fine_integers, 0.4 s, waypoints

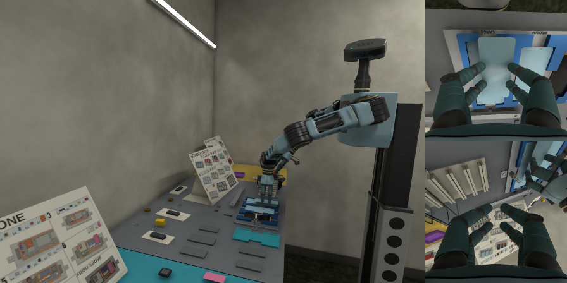R 426 -154 161, 56 35 -75, 0 91 42, 12, tips 19 -14 131, 19 14 131, -19 14 131, -19 -14 131. L 448 46 46, -1 8 -100, 0 100 8, 35, tips 18 26 131, 19 -25 131, -19 -25 131, -19 26 131. Base. Camera 372 1243 521, 30 -94 -15, -95 -31 2
42617,-15432,16099,1695,24939,5564,1194,1857,-1366,13079,1857,1448,13136,-1857,1414,13066,-1857,-1378,13092,44812,4632,4634,-25,-31280,-1201,3495,1829,2613,13076,1857,-2502,13108,-1857,-2504,13102,-1857,2585,13086,0,0,0

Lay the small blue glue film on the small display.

42636,-15422,16077,1696,24944,5557,1188,1857,-1346,13077,1857,1443,13139,-1857,1419,13062,-1857,-1381,13087,46539,15755,4608,-48,-31059,-444,3226,1830,2546,13071,1857,-2348,13081,-1857,-2347,13075,-1857,2299,13103,12,-4,-1
